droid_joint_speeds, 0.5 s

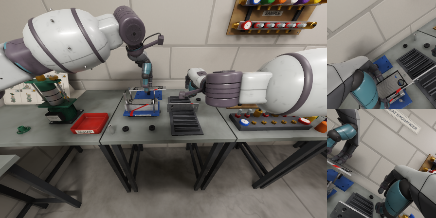R joints 146 54 -107 134 24 -76 94, 741 -141 981, 56 -1 -83, 83 0 56, 26, tips 21 35 153, 30 81 155, 5 82 154. L joints 132 38 -78 103 75 -91 62, 770 65 988, -19 -2 -98, -98 4 19, 53, tips 21 -21 153, 30 -93 155, 6 -94 154. Torso joints 268. Base. Head -1 37. Camera 268 -2 1230, 79 -2 -61, -2 -100 0

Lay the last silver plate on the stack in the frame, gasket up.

[0.10, -0.02, -0.02, -0.37, 0.90, 0.26, -0.49, 0.78, 0.000, 0.000, 0.000, 0.000, 0.000, 0.000, 0.000, 0.000, 0.000, -0.09, 0.21, -0.07, 0.30, -0.44, 0.17, 0.09, 0.68, 0.000, 0.000, 0.000, 0.000, 0.000, 0.000, 0.000, 0.000, 0.000, 0.000, 0.000, 0.000, 0.000, 0.00, 0.00]
